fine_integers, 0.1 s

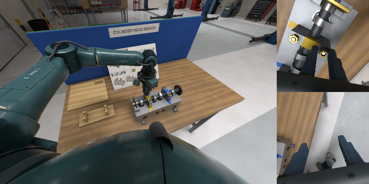R 376 -418 389, 28 -15 -95, -51 -86 -1, 58. L 468 32 162, 0 0 -100, 69 73 0, 21. Base. Head 10 49. Camera 106 14 569, 65 12 -75, 18 -98 0
37616,-41769,38918,29228,-8010,4806,5850,46764,3189,16180,11598,29153,6,2100,0,0,0,1767,8490

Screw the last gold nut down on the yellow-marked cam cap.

37629,-41773,38910,29227,-8011,4803,5850,46862,3206,16180,9927,29764,10,2700,10,0,0,1774,8486
